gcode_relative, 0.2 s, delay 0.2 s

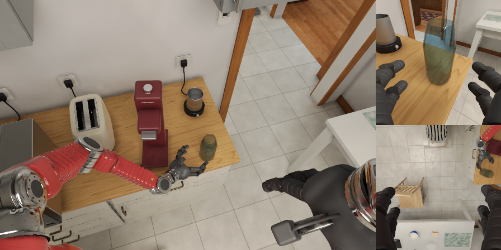R 472 14 1619, 0 0 -100, 0 100 0, 126, tips 18 -74 147, 18 74 147, -18 74 147, -18 -74 147. L 506 472 898, 81 47 -35, 51 -86 0, 102, tips 18 59 146, 18 -60 147, -18 -59 147, -18 59 147. Camera 290 5 1986, 18 50 -84, 95 -30 3

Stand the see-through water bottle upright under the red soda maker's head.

T2 G91 G1 X22.9 Y12.3 Z-10.0 A0.0 B0.0 C0.0 S94.1
T2 M100 (thumb) 0.0 -5.2 0.0
T2 M100 (index) 0.0 5.4 0.2
T2 M100 (middle) 0.0 5.3 0.2
T2 M100 (ring) 0.0 -5.2 0.2
